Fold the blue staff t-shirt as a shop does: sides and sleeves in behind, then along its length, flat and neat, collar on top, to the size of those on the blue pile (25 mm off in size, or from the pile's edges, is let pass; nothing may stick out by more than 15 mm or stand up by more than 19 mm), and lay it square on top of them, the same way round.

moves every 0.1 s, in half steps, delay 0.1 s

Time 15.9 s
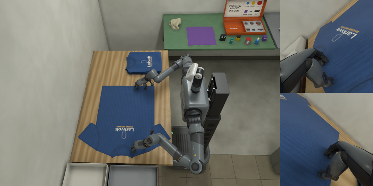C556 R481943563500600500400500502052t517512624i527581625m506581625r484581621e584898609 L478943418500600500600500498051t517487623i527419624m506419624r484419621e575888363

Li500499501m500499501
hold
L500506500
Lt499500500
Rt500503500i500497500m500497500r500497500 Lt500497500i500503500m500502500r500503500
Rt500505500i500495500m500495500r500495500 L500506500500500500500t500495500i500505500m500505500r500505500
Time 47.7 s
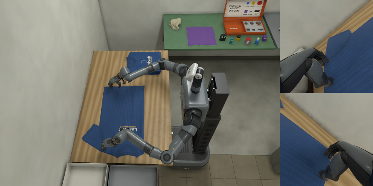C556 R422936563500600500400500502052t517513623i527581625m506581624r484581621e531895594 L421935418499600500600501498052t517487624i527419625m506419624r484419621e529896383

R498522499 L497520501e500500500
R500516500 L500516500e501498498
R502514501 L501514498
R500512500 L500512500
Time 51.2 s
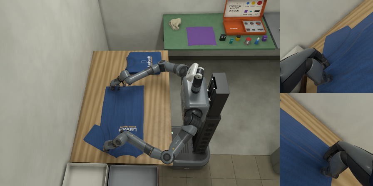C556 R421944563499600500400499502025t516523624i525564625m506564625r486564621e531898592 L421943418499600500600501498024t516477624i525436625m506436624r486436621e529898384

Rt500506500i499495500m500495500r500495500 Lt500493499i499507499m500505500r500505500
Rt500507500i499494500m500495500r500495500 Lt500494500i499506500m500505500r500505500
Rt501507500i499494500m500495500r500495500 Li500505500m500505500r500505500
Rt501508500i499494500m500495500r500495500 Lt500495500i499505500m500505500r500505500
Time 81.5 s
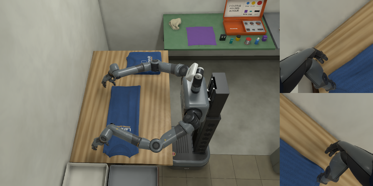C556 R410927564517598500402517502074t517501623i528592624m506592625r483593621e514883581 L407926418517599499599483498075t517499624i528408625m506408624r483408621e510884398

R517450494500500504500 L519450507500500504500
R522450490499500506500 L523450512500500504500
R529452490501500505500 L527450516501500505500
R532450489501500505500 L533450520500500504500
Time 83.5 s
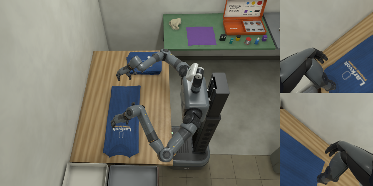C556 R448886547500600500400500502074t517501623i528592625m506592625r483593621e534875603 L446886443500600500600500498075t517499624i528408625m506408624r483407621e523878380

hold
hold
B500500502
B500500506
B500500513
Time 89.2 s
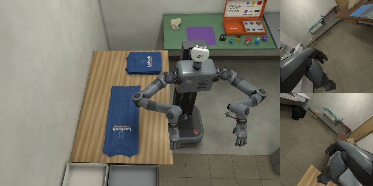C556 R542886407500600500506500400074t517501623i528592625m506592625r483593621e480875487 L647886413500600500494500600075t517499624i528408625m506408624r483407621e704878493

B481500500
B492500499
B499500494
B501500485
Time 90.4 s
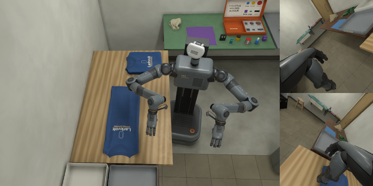C556 R502886433500600500478500402074t517501623i528592625m506592625r483593621e466875526 L604886409500600500523500597075t517499624i528408625m506408624r483407621e684878476

L499500502 B500500420
B500500420
B500500421
B500500423
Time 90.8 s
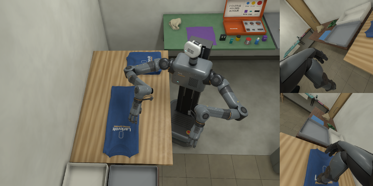C556 R473886458500600500456500410074t517501623i528592625m506592625r483593621e460875556 L567886411500600500545500589075t517499624i528408625m506408624r483407621e661878456

B500500426
B500500432
B500500439
B500500447
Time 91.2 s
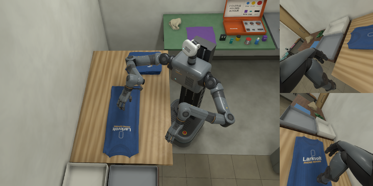C556 R453886486500600500437500422074t517501623i528592625m506592625r483593621e462875585 L534886420500600500563500577075t517499624i528408625m506408624r483407621e635878443

B500500455
R502498497 L503500499 B500500465
B500500476
L504500498 B500500487
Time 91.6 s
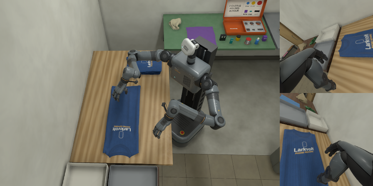C556 R444886504500600500428500431074t517501623i528592625m506592625r483593621e466875603 L516886428500600500573500569075t517499624i528408625m506408624r483407621e617878438

R502500497 Le505492499
hold
L501498498500498500500
hold
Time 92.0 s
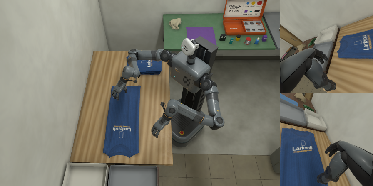C556 R444886505500600500427500432074t517501623i528592625m506592625r483593621e467875606 L515886429500600500574500568075t517499624i528408625m506408624r483407621e615877438

hold
R497506498500496500500 L494506510500496500500
R493512496500494500500 L487512518500494500500
R489518496500492500500 L481518524500492500500
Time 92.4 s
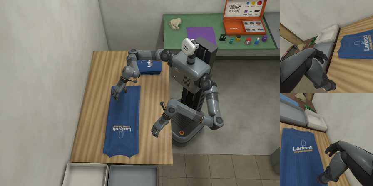C556 R443887505500600500428500430074t517501623i528592625m506592625r483593621e467876605 L514887430500600500572500570075t517499624i528408625m506408624r483407621e615877438

R487520495500490500500 L479518527500490500500
R487522495500488500500 L479520532500490500500
R487522495500488500500 L478522533500488500500
R485524494500488500500 L475524534500488500500
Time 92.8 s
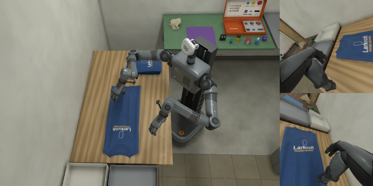C556 R440891504500600500434500425074t517501623i528592625m506592625r483593621e467877606 L509891436500600500566500575075t517499624i528408625m506408624r483407621e609879438

R484526492500488500500 L474524536500488500500
R484526492500486500500 L473528537500486500500
R484526492500486500500 L471530541500486500500
R482528491500486500500 L468528542500486500500
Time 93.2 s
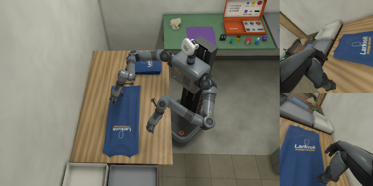C556 R437897502500600501442500419074t517501623i528592625m506592625r483593621e468879606 L504897444500600500558500581075t517499624i528408625m506408624r483407621e601882439

R481530493500484500500 L468528542500484500500
R482532491497484501500 L468530542500484500500
R480532490497484501500 L469532544500484500500
R480530490500484500500 L468532546500484500500
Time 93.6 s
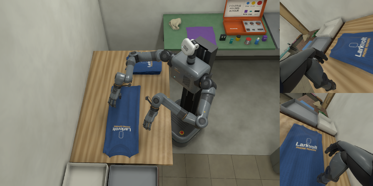C556 R433904500500600500451500413074t517501623i528592625m506592625r483593621e468882605 L497904453501600500548500587075t517499624i528408625m506408624r483407621e590885443

R480530490500484500500 L466532545499484502500e452504522
R480532490500484500500 L466532545499484502500e455486517
R481532493500484500500 L469532544500484500500e457474514
R481530493500484500500 L469530544500484500500e454464514
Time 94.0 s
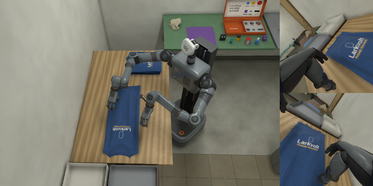C556 R428911498500600500463500407074t517501623i528592625m506592625r483593621e468884603 L489911463500600499537500593075t517499624i528408625m506408624r483407621e580885447

R480530490500484500500 L468530546502484501500e455464517
R480530490500484500500 L469530544502484501500e454466522
R482530491499486502500 L470530543500486500500e455464524
R484528492499486502500 L471528541500486500500e452462530
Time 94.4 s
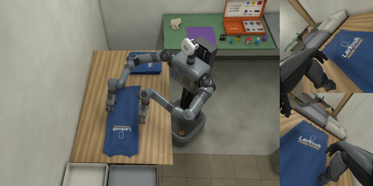C556 R424918497500600500474500403074t517501623i528592625m506592625r483593621e468886599 L482918473500600500526500597075t517499624i528408625m506408624r483407621e569878451

R484526492500486500500 L471528541500486500500e454466533
R483526490500486500500 L472528539500486500500e457474537
R484526492500486500500 L473526537502486501500e461480537
R485524494500488500500 L475524534502488501500e466494538
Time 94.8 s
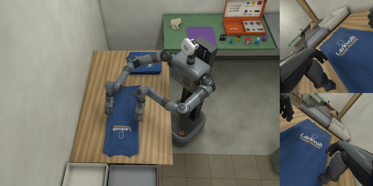C556 R420924495500600500485500401074t517501623i528592625m506592625r483593621e468887595 L476924481500600500515500599075t517499624i528408625m506408624r483407621e559871459

R485522494500488500500 L476522532500488500500
R488520493500488500500 L477520531500490500500
R489520496500490500500 L481518528500490500500e476502537
R489518496499492502500 L483516525499492502500e475486534
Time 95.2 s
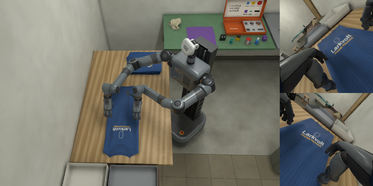C556 R417929493501600500494500400074t517501623i528592625m506592625r483593621e468888590 L470929488501600500507500600075t517499624i528408625m506408624r483407621e552871467

R490514497499494502500 L485514521499494502500e481478528
R495508497500496500500 L492508514500496500500e490486517
L498502503
hold
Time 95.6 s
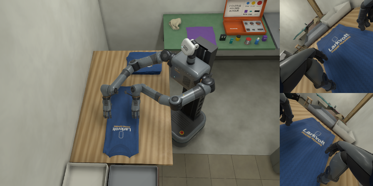C556 R416931493500600500498500400074t517501623i528592625m506592625r483593621e468888587 L468931492500600500502500600075t517499624i528408625m506408624r483407621e548868474

hold
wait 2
R499500502
R499498502 L499500502
R499498502
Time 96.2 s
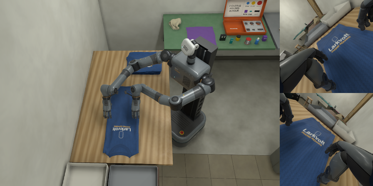C556 R416931493500600500498500400074t517501623i528592625m506592625r483593621e468888587 L468931492500600500502500600075t517499624i528408625m506408624r483407621e547868474

L500500500
hold
hold
R502506501 L500506500
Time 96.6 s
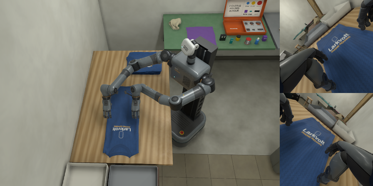C556 R415931493500600500498500400074t517501623i528592625m506592625r483593621e468888587 L468931492500600500502500600075t517499624i528408625m506408624r483407621e547868474

R502512501 L500510500
R503516499 L500516500
R501520498 L500518500
R501522498 L502520501499498502500
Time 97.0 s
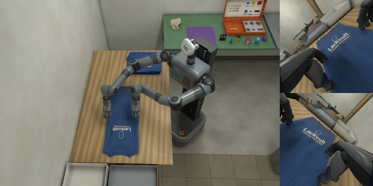C556 R416933493500600500498500400074t517501623i528592625m506592625r483593621e469889587 L468933492500600500502500600075t517499624i528408625m506408624r483407621e547870474

R503522499 L502520501
R503522499497498501500 L502522501
R502522501 L500522500
R502522501 L499520502
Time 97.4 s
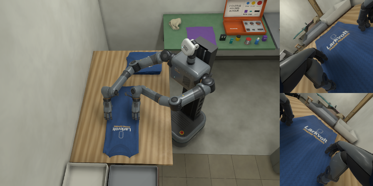C556 R416938493500600499498499400074t517501623i528592625m506592625r483593621e469891587 L468938492500600499501501600075t517499624i528408625m506408624r483407621e547872475

R503522499 L502518501498500499500
R501518498 L502516501
R500512500 L500512500
R500506500 L500508500
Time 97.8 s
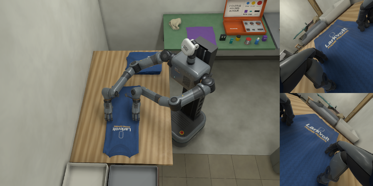C556 R416943493500600499499499400074t517501623i528592625m506592625r483593621e470893586 L468942492500600499502501600075t517499624i528408625m506408624r483407621e547874476

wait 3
Lt501499500
R501502498
hold
Lm500499501
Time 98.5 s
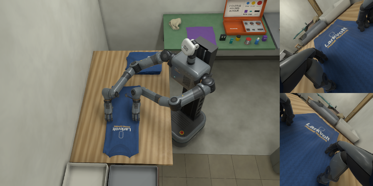C556 R416944493500600499499499400074t516501623i528592625m506592625r483593621e470893586 L468943492500600499502501600075t517499624i528408625m506408624r483407621e547875476

Rt501500500 Li500501500
hold
Lm500499500
R500504500
R500506500
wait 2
Rm500501500
Rt500506500i499494500m500495500r500495500 Lt500495500i500505500m500505500r501506500
R501506498 L500506500
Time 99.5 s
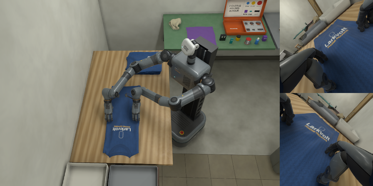C556 R416944493500600499499499400075t517501623i528592625m506592625r483593621e470894586 L468943492500600498502502600075t517499624i528408625m506408625r483407621e547875476

Rt500506500i499494500m500495500r500495500
Rt500506500i499494500m500495500r500495500 Lt500495500i500505500m500505500r501505500
Rt500506500i499494500m500495500r500495500 Lt500495500m500505500r500505500
Rt500506500i499494500m500495500r500495500 Lt500495500i500505500m500505500r500505500
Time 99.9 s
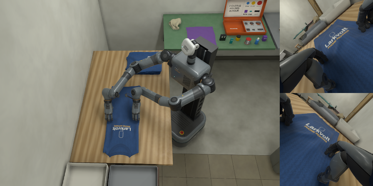C556 R417944493500600499499499400065t517505623i527586625m506587625r484587621e470894586 L468943492500600498502502600067t517496623i527413625m506412625r484414621e547875476

Rt500506500i499495500m500495500r500495500 Lt500495500i500505500m500505500r500505500
Rt500506500i500495500m500495500r500495500 Lt500494500i500505500m500505500r500505500
Ri500495500m500495500r500495500 Li500505500m500505500r500505500
Rt501506500i500495500m500495500r500495500 Lt500494500i500505500m500505500r500505500
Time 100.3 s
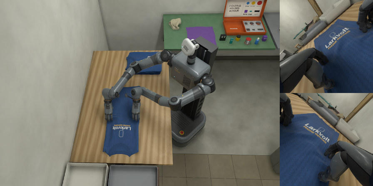C556 R417944492500600499499499400055t516509623i527580625m506582625r484581621e470894586 L468943492500600498502502600059t516493623i527418625m506417625r484420621e547875476

Ri500495500m500495500r500495500 Lt501494500i500505500m500505500r500505500
Rt501505500i500495500m500495500r500495500 Li500505500m500505500r500505500
Rt500506500i500495500m500495500r500495500 Lt501495500i500505500m500505500r500505500
Ri500495500m500495500r500495500 Lt500495500i500505500m500505500r500504500
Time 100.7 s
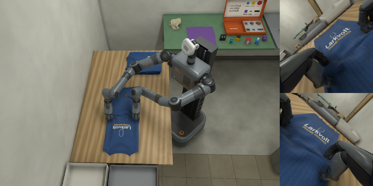C556 R417944492500600499499499400046t517513623i526575625m506576625r485575621e470894586 L468943492500600499502501600050t516489623i526423625m506422625r485426621e547875476

Rt500505500i500495500m500495500r500495500 Lt500494500i500505500m500505500r500504500
Rt500505500i500495500m500495500r500495500 Li499505500m500505500r500504500
Rt500505500i500495500m500495500r500495500 Lt500494500i499506500m500505500r500504500
Rt500505500i500495500m500495500r500495500 Li499506500m500505500r500504500
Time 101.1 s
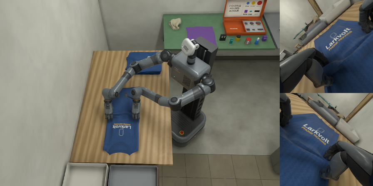C556 R417944492500600499499499400037t516516623i526569625m506571625r485569621e470894586 L468943492500600499502501600041t516485623i526428625m506427625r485432621e547875476

Rt500505500i499495500m500495500r500495500 Lt500494500i499506500m500505500r500504500
Rt501505500i499494500m500495500r500495500 Lt501494500i499507500m500505500r500504500
Rt501506500i499494500m500495500r500495500 Lt501494500i499507500m500505500r500504500
Rt501506500i499494500m500494500r500495500 Lt501494500i499507499m500505500r500504500
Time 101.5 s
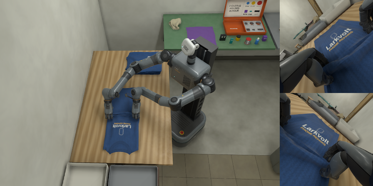C556 R417944492500600499499499400028t516520623i525564625m506565625r486563621e470894586 L468943492500600499502502600032t516482624i525434625m506433625r486436621e547875476

Rt500506500i499494500m500494500r500495500 Lt500494500i499508499m500505500r500504500
Rt500506500i499493500m500494500r500495500 Lt500493500i499507499m500505500r500504500
Rt500507500i499493500m500494500r500495500 Lt500493500i499506500m500505500r500505500
Rt500507500i499492499m500494499r500494500 Lt500492500i499506500m500505500r500505500
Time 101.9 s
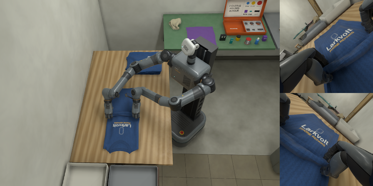C556 R417944492500600498499498400018t516524624i524558626m506559625r487557621e470894586 L468942492500600499502501600021t517477624i525441625m506439625r486441621e547875476

R497508501t500508500i499491498m500493499r501494500 Lt500492500i499507500m500506500r500505500
Rt500503499m500493499r501494500 Lt500496500i499508499m500506500r500505500
Rm500494499 Lt501497499i499509498m500506499r500505500
Ri500497499m500494499 Lm500507499r500505500
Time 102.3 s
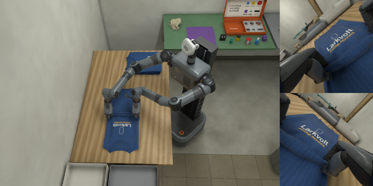C556 R417943492500600498499498400010t516526625i524552625m506553625r487551622e470894586 L468942492500600499502501600013t516474625i524445626m506444625r487447621e547875476

Rt502517496i499493497m500497498r500498499 Li500503499m500506499r500505500
Rt503528493i499487495m500495497 Lt501493499i500502499m500504499
Rt504536487i499484492m500493495 Lt501482496i499508497m500503498
Lt503471492i499514494m500506496
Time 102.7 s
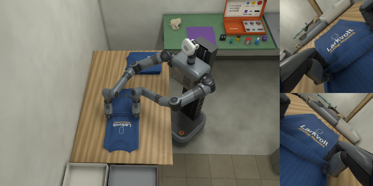C556 R417944492500600498499498400006t516527624i524548624m506551624r487549621e470894586 L468942492500600499501501600010t516476624i524450625m506449625r487451622e547875476

Ri499482492m500492496 Lt504464487i499518491m500508495
Rt504532488
Lm500508496
Ri498481491m500491495
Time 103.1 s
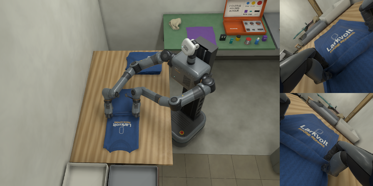C556 R417943492500600498499498400004t517530624i524550625m506551625r487549622e470894586 L468942492500600499502501600006t516472624i524450625m506449624r487451622e547875476

Rt504533487m500490495
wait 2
R497504501 L501502498
R497498501 L501496498
R499490502 L498488499t504468488
R499482502 L500480500
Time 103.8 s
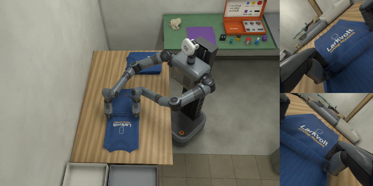C556 R417943492500600499499499400003t517531624i524551625m506551625r487549622e470893586 L468942492500600499502501600005t516471624i524449625m506449625r487451622e547874476

R499474502 L502476501m500509495e500482496
R500470500 L502474501
R500470500 L501472498
R500472500 L500470500
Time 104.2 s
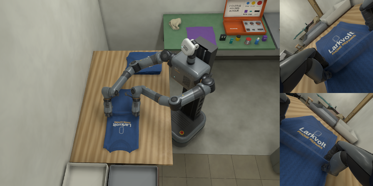C556 R417938493500600499499499400003t516531624i524551625m506551625r487549622e469892587 L468937492500600499502501600005t517471624i524449625m506449625r487451622e547871475

R500470500 L500468500
R500468500 L500468500e503474495
R500466500 L501466498e499460497
R500464500 L503466499e499464497
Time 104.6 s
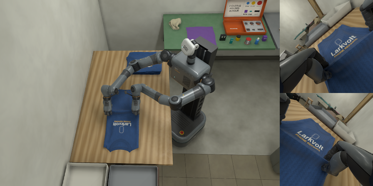C556 R416932492500600499499499400003t516531624i524551625m506551625r487549622e469889587 L468931492500600499502501600005t517471624i524449625m506449625r487451622e547868474

R502466501503500499500e493480500 L502466501e501466498
R502466501 L502466501e503462499
R500464500 L500466500502500501500e499462502
R499468502 L502468501
